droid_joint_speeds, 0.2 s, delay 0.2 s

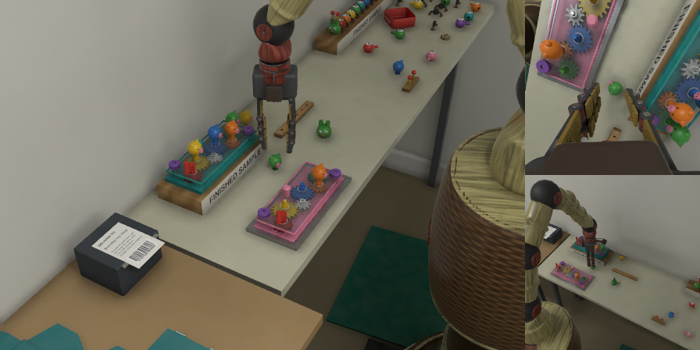R joints 11 23 20 104 3 34 -115, 570 -69 84, -2 1 -100, 98 20 -1, 43. Torso joints 214. Base. Camera 247 1080 931, 23 -75 -62, -96 -28 -2

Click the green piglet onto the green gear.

[0.00, 0.07, -0.12, 0.07, 0.00, -0.02, 0.00, 0.67, 0.000, 0.000, 0.000, 0.00]
